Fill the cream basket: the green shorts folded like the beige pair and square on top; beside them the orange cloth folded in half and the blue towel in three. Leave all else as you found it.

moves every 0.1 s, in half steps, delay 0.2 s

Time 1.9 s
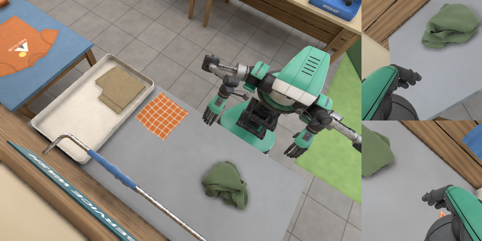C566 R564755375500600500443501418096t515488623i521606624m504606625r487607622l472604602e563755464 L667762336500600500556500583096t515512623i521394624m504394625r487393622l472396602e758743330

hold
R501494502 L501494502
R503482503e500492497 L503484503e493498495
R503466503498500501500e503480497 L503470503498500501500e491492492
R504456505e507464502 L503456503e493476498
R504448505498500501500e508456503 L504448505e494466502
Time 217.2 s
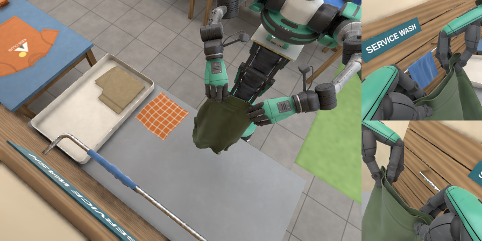C566 R545661350524593471496471404000t516545622i519560626m503558625r487551621l472553609e562653459 L571660335460589520588531536000t516463626i521447626m502450627r488453621l472451610e674638388

B518447499
B519443500
B520439500
B522436499
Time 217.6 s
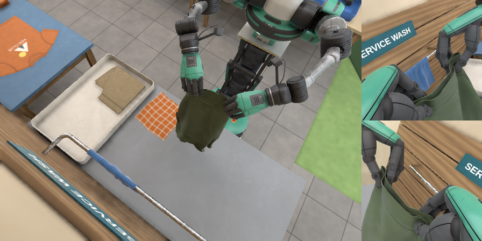C566 R521661356523593471496471404000t516545622i519560626m503558625r487551621l472553609e535653467 L546660341460589520588531536000t516463626i521447626m502450627r488453621l472451610e647638396

B523434499
B523432499
B523429499
B524428499
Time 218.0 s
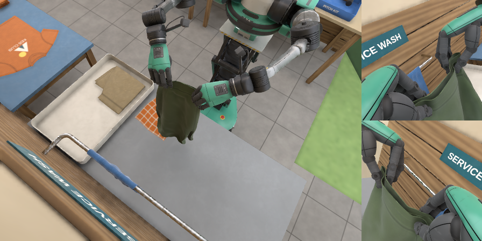C566 R492661365523593471496471404000t516545622i519560626m503558625r487551621l472553609e507653475 L518660350460590520588531536000t516463626i521447626m502450627r488453621l472451610e619638404

B525428499
B525428499
B524428499
B524428500
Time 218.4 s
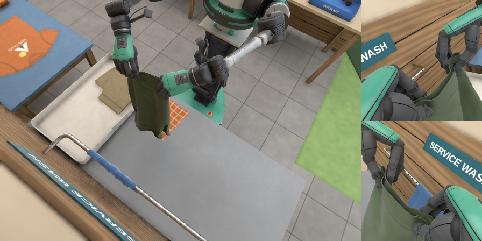C566 R465661373523593471496471404000t516545622i519560626m503558625r487551621l472553609e484653482 L490660358460590520588531536000t516463626i521447626m502450627r488453621l472451610e596638410

B524429500
B523431499
B522434499
B522436499
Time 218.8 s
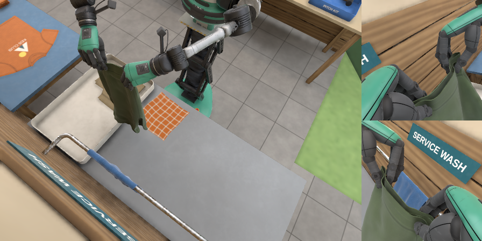C566 R430661383523593471495471404000t516545622i519560626m503558625r487551621l472553609e446653493 L455660368460590520588531536000t516463626i521447626m502450627r488453621l472451610e557638421

B521439499
B519442499
B518447500
B517451500
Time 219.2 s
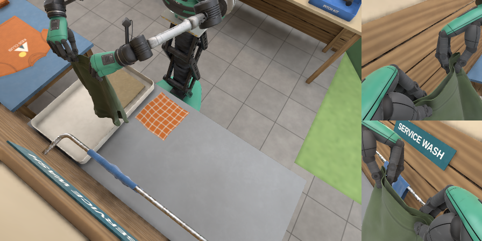C566 R406661390523593471495471404000t516545622i519560626m503558625r487551621l472553609e426653499 L432660375460590520588531535000t516463626i521447626m502450627r488453621l472451610e537638427

B515455499
B513459499
B512465500
B511470500
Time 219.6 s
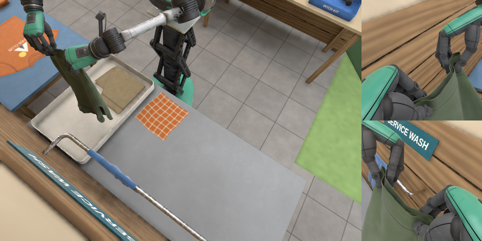C566 R385661396523593471495471404000t516545622i519560626m503558625r487551621l472553609e404653506 L411661381460590520588531535000t516463626i521447626m502450627r488453621l472451610e515638433

B509476500
B506482500
B504488500
B502493499
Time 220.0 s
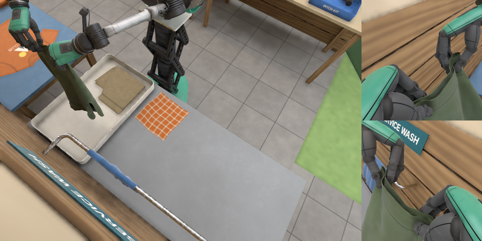C566 R373661400524593471495471404000t516545622i519560626m503558625r487551621l472553609e391653509 L398661384461590520588531535000t516463626i521447626m502450627r488453621l472451610e502638437

hold
hold
hold
hold
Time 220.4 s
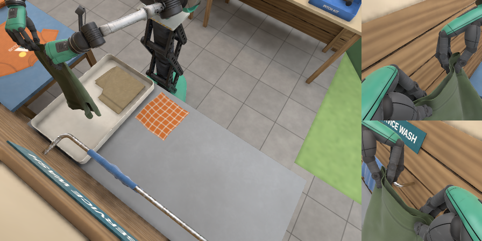C566 R371661401523593471495471404000t516545622i519560626m503558625r487551621l472553609e388653511 L396660385460590520588531535000t516463626i521447626m502450627r488453621l472451610e498638438

hold
hold
hold
hold
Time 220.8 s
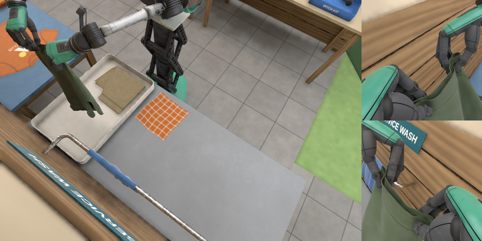C566 R371661400523593471495471404000t516545622i519560626m503558625r487551621l472553609e388653511 L396660385460590520588531535000t516463626i521447626m502450627r488453621l472451610e499638438

hold
hold
hold
hold
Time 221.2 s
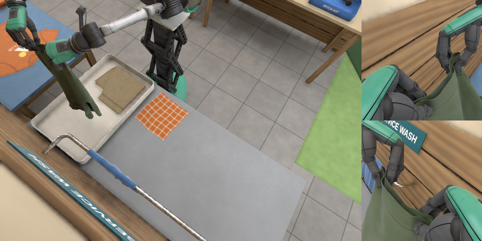C566 R371661401523593471495471404000t516545622i519560626m503558625r487551621l472553609e388653511 L396660385460590520588531535000t516463626i521447626m502450627r488453621l472451610e498638438

hold
hold
R501498502
hold
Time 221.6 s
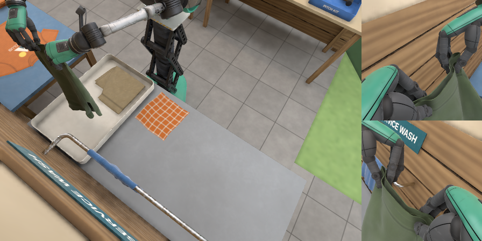C566 R371661401523593471495471404000t516545622i519560626m503558625r487551621l472553609e388653511 L396660385460590520588531535000t516463626i521447626m502450627r488453621l472451610e498638438

hold
hold
hold
hold
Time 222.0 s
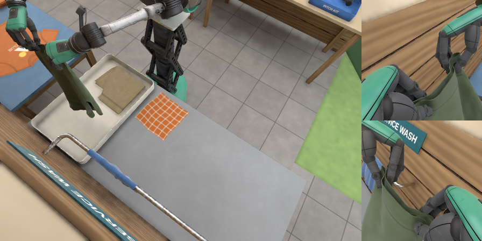C566 R371661401523593471495471404000t516545622i519560626m503558625r487551621l472553609e388653511 L396660385460590520588531535000t516463626i521447626m502450627r488453621l472451610e498638438

hold
hold
hold
hold
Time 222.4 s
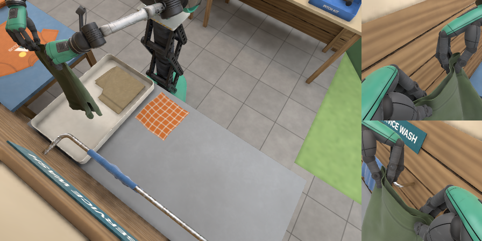C566 R371661401523593471495471404000t516545622i519560626m503558625r487551621l472553609e388653511 L396660385460590520588531535000t516463626i521447626m502450627r488453621l472451610e498638438

hold
hold
hold
hold
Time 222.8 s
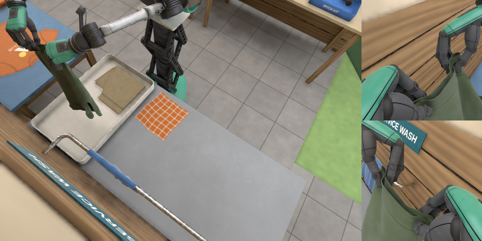C566 R371661401523593471495471404000t516545622i519560626m503558625r487551621l472553609e388653511 L396660385460590520588531535000t516463626i521447626m502450627r488453621l472451610e498638438

hold
hold
hold
hold
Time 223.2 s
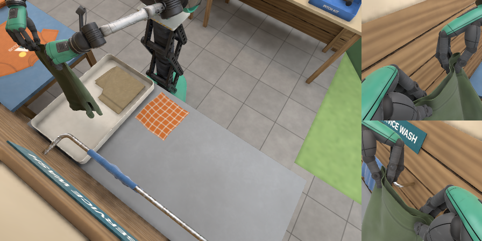C566 R371661401523593471495471404000t516545622i519560626m503558625r487551621l472553609e388653511 L396660385460590520588531535000t516463626i521447626m502450627r488453621l472451610e498638438

hold
hold
hold
hold
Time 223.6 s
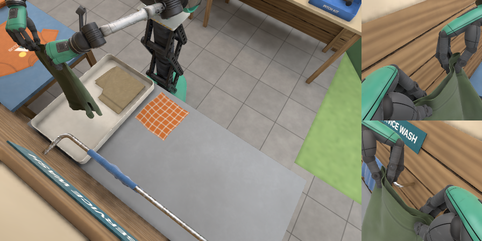C566 R371661401523593471495471404000t516545622i519560626m503558625r487551621l472553609e388653511 L396660385460590520588531535000t516463626i521447626m502450627r488453621l472451610e498638438

hold
hold
Re505514493
hold
Re509520486
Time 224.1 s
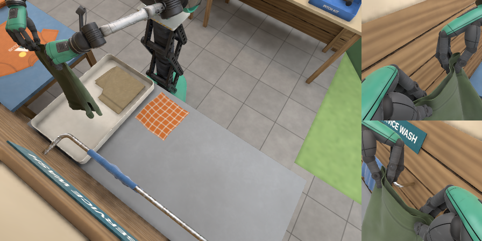C566 R371661401523593471495471404000t516545622i519560626m503558625r487551621l472553609e388654510 L396660385460590520588531535000t516463626i521447626m502450627r488453621l472451610e498638438

Re512520484
R501498502
Re514512485
hold
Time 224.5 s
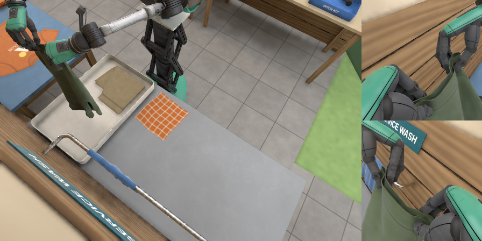C566 R371661401523593471495471404000t516545622i519560626m503558625r487551621l472553609e390657508 L396660385460590520588531535000t516463626i521447626m502450627r488453621l472451610e499638438

Re518516484
hold
R500504500e514510488 L501502502
R497508500500498500500 L500510503
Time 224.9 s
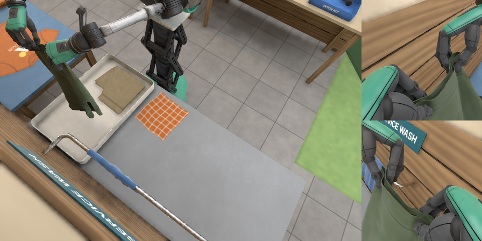C566 R371661401523593471495471404000t516545622i519560626m503558625r487551621l472553609e392659506 L396660385460590520588531535000t516463626i521447626m502450627r488453621l472451610e499638438

R499520498500496500500 L500522503
R496528498498494501500 L498530501500498500500
R495540497498492501500 L497538503
R493544495500492500500 L495544504500498500500
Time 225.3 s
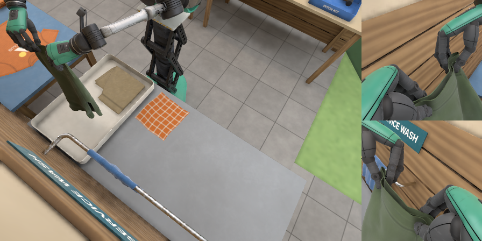C566 R371664400524593471497471404000t516545622i519560626m503558625r487551621l472553609e394662504 L396664385460590520588531535000t516463626i521447626m502450627r488453621l472451610e500638437

R493548495500492500500 L497550505500498500500
R495550497500490500500 L498552504498496501500
R495548497500490500500 L497550503
R495544497498490501500 L497546503499498498500
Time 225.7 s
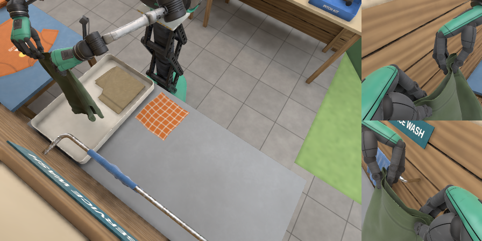C566 R369674399525593473503471404000t516545622i519560626m503558625r487551621l472553609e394663503 L395674386460589520588531537000t515463626i521447626m502450627r488453621l472451610e503640435

R494538500498492501500 L500538503499498498500
R498532501500494500500e510482496 L500532503500496500500
R500522503500496500500e496518501 L502524506e506502498
R504514505497500500500 L505516509498500501500e510500496
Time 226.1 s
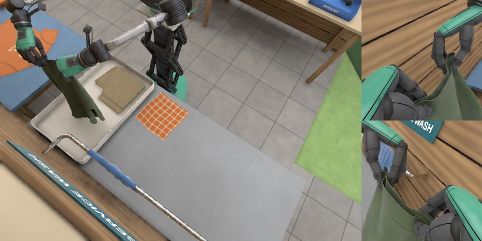C566 R368683399527593474508471405000t516545622i519560626m503557625r487551621l472553609e396660503 L395682386460590518587531538000t515463626i521447626m502450627r488453621l472451610e504642434

R506516510497502500500 L509514511
R510510515497502500500 L510508515498500501500
R516508521497502500500 L516508521498500501500
R521508527 L520508525
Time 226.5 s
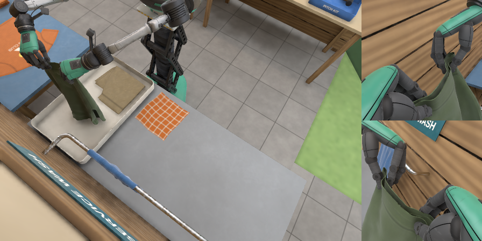C566 R369687399527592473509469405000t516545622i519560626m503557625r487551621l472553609e393670504 L395687387459589517586532539000t515463626i521447626m502450627r488453621l472451610e506642433

R525508531497500500500 L524506530498502501500
R525506531497502500500 L525506531498502501500
R525506534 L526506533498502501500
R528506534e483542539 L528508534500502503500
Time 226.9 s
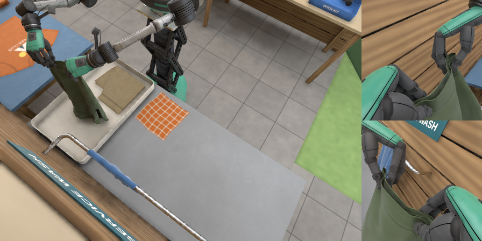C566 R372689404526592471508468406000t516545622i519560626m503557625r487551621l472553609e391685509 L399689392458589516586534538000t515463626i521447626m502450627r488453621l472451610e513639432

R529506536497500500500e480538541 L529506536
R530508537 L529506536498500501500
R530506537497502500500 L527506537497500503500
R527508537 L529510536
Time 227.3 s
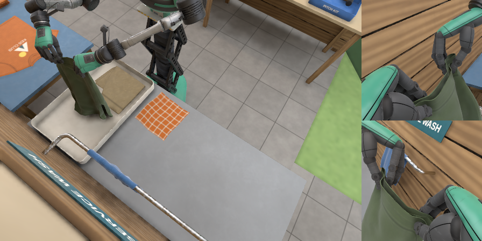C566 R379691412525592469507466406000t516545622i519560626m503557625r487551621l472553609e387697519 L405691399456589516586535538000t515463626i521447626m502450627r488453621l472451610e523635432

R526510533497502500500 L528510532498502501500
R524510530 L525512529498502501500
R524514530497502500500 L524514530498500501500
R525516531497504500500 L524516530498498501500
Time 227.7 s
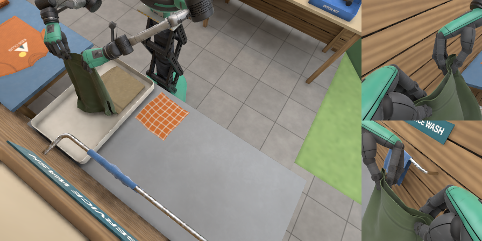C566 R384693418525591467506465407000t516545622i519560626m503557625r487551621l472553609e387703524 L410693406455588515585537537000t516463626i521447626m502450627r488453621l472451610e529634433

R528518534497506500500 L526518530498498501500
R530520535497508500500 L529520533498496501500
R532524536497508500500 L530524535497496503500
R532526536498508501500 L530524535497496503500
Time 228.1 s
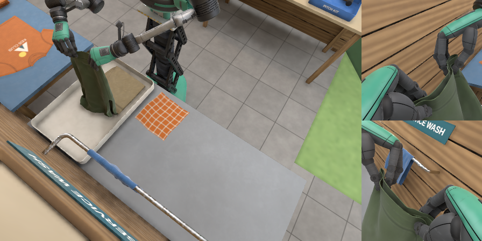C566 R389697425523590464503463407000t516545622i519560626m503557625r487551621l472553609e388710531 L415697411454588513584539537000t516463626i521447626m502450627r488453621l472451610e534634433

R532524536497508500500 L531526532498494501500
R530524535497508500500 L529526530498494501500
R529524533497508500500 L528526529497496503500
R526522530497508500500 L525524526497496503500e530524495
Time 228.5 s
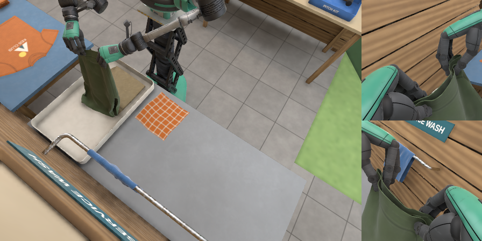C566 R397703433520590460497460408000t516545622i519560626m503558625r487551621l472553609e392720543 L423703419452587509582541540000t515463626i521447626m502450627r488453621l472451610e541633434

R522520526497508500500 L523520523498496501500
R520518523498506501500 L519518518498496501500
R515512517498504501500 L515514514
R509508511 L509508511e511516498
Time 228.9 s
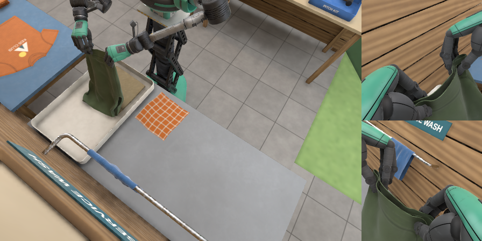C566 R401707438518589458492458409000t516545622i519560626m503558625r487551621l472553609e394723549 L427707424450586506580543542000t515463626i521447626m502450627r488453621l472451610e545637434

L504504505e509512498
R503500503 Le504506499
L500498500
hold
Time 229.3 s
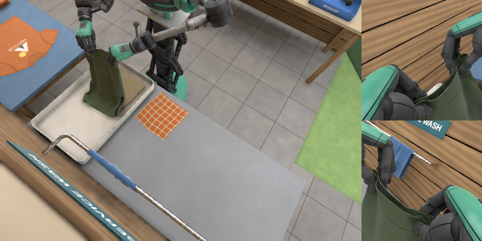C566 R403709440517589457490458410000t516545622i519560626m503558625r487551621l472553609e396725552 L429709426449586506579544542000t515463626i521447626m502450627r488453621l472451610e548640433

R500498500
hold
hold
hold
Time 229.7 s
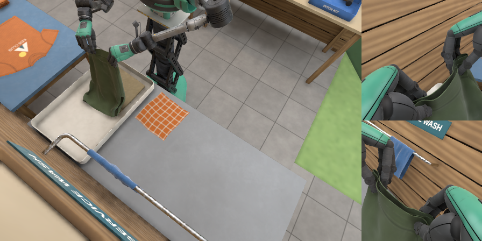C566 R404709440517589457491458410000t516545622i519560626m503558625r487551621l472553609e396725552 L429709426449586506579544542000t515463626i521447626m502450627r488453621l472451610e548640433

R500498500500502500500
hold
B498501499
L500498500500498500500 B489503498
L501498502 B474507495
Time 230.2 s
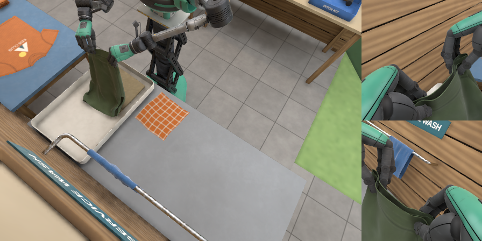C566 R403709440516589457490458410000t516545622i519560626m503558625r487551621l472553609e396725552 L429709426449586506579544542000t515463626i521447626m502450627r488453621l472451610e548640433

B460510493
B450513491
B444515490
B444515489
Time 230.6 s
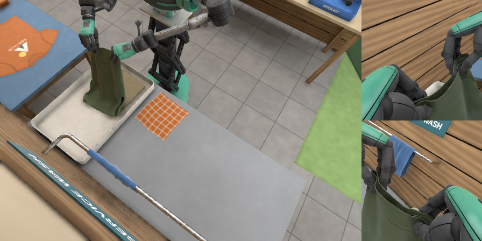C566 R408710446516589457488459410000t516545622i519560626m503558625r487551621l472553609e403725559 L433710431450586507580543542000t515463626i521447626m502450627r488453621l472451610e554639439

B450513490
B461511492
B474507495
B489503498
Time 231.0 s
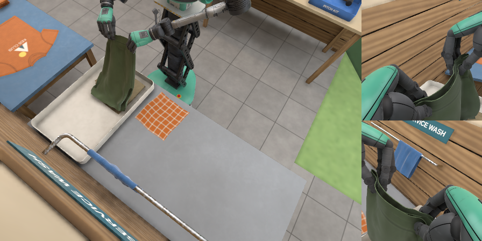C566 R427708466514589456486457411000t516545622i519560626m503558625r487551621l472553609e422725577 L452709450449586507580544540000t515463626i521447626m502450627r488453621l472451610e569639452

hold
hold
hold
hold
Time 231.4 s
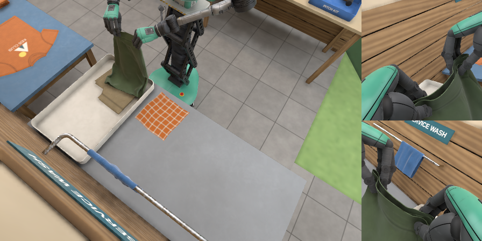C566 R431709470514589456485458411000t516545622i519560626m503558625r487551621l472553609e428726582 L456709455449586508581544539000t515463626i521447626m502450627r488453621l472451610e574639455

hold
B500500500
hold
hold
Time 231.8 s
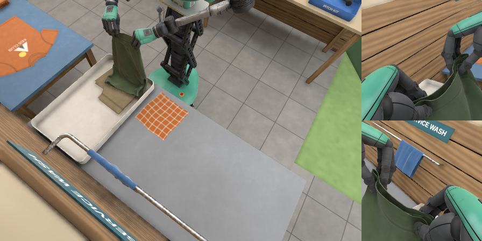C566 R430709470514589456485458411000t516545622i519560626m503558625r487551621l472553609e428725582 L455709454450586508581544539000t515463626i521447626m502450627r488453621l472451610e574639455

hold
hold
hold
hold
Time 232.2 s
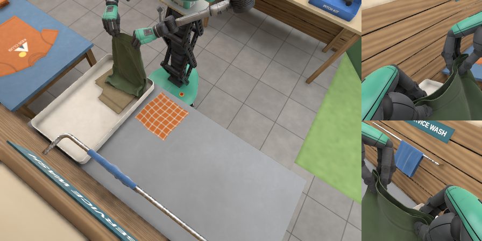C566 R430709469514589456485458410000t516545622i519560626m503558625r487551621l472553609e428725582 L454709454450586508581544539000t515463626i521447626m502450627r488453621l472451610e574639455

hold
hold
hold
hold
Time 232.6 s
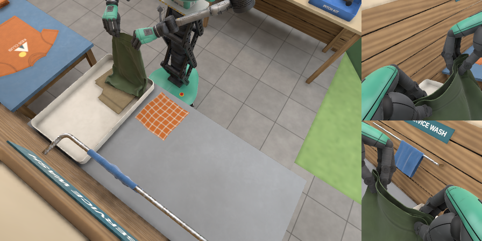C566 R430709470514589456485458411000t516545622i519560626m503558625r487551621l472553609e428725582 L455709454450586508581544539000t515463626i521447626m502450627r488453621l472451610e574639455

hold
hold
hold
Le506512498
